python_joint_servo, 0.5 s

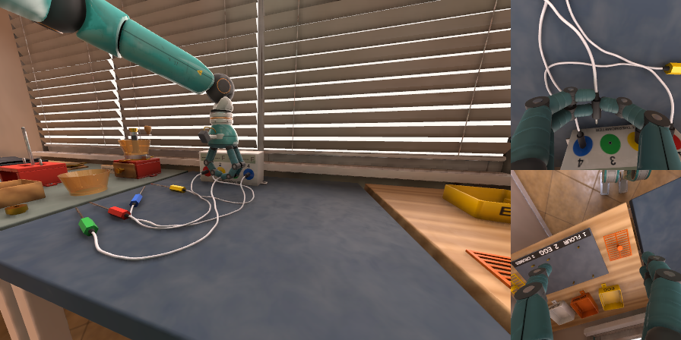R joints 140 81 -87 109 119 -97 -32, 444 -222 260, 0 0 -100, 0 100 0, 126, tips 0 -75 146, 12 74 147, -12 74 147. L joints 126 92 -114 100 -75 68 127, 491 402 48, -1 -1 -100, -16 99 -1, 5, tips 0 13 129, 12 -8 130, -12 -10 130. Torso joints 391. Base. Head 37 12. Camera 171 56 170, 79 58 -21, 60 -80 0
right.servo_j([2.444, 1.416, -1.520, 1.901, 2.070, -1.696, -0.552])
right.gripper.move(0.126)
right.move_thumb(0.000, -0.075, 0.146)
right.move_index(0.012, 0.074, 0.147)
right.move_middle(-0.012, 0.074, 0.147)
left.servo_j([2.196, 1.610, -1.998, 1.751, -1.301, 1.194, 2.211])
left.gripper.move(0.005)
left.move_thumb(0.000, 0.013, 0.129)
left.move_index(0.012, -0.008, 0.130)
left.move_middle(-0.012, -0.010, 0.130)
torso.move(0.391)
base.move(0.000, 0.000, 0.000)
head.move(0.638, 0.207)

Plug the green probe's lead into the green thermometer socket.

left.servo_j([2.113, 1.500, -1.981, 1.504, -1.234, 1.175, 2.175])
left.gripper.move(0.000)
left.move_thumb(0.000, 0.002, 0.123)
left.move_index(0.012, 0.000, 0.125)
left.move_middle(-0.012, -0.001, 0.125)
